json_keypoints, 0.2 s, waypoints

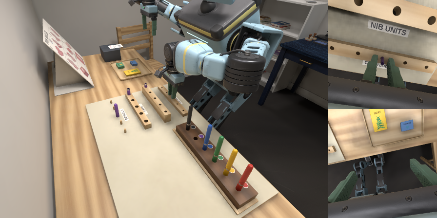R 340 -207 244, 0 0 -100, 0 -100 0, 110. L 384 137 49, 0 -1 -100, -1 -100 1, 21. Base. Camera 759 741 534, -38 -68 -63, -88 47 2
{"right": {"points": [339.9, -207.5, 364.2, 339.9, -142.5, 244.2, 339.9, -272.5, 244.2]}, "left": {"points": [383.7, 137.8, 169.4, 383.9, 116.9, 49.5, 384.4, 157.4, 49.3]}, "base": [0.0, 0.0, 0.000]}

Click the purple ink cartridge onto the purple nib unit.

{"right": {"points": [339.5, -207.0, 364.9, 339.6, -142.0, 244.9, 339.5, -272.0, 244.9]}, "left": {"points": [383.8, 138.2, 165.4, 383.9, 127.2, 45.5, 384.3, 147.2, 45.4]}, "base": [-0.4, 0.3, 0.000]}
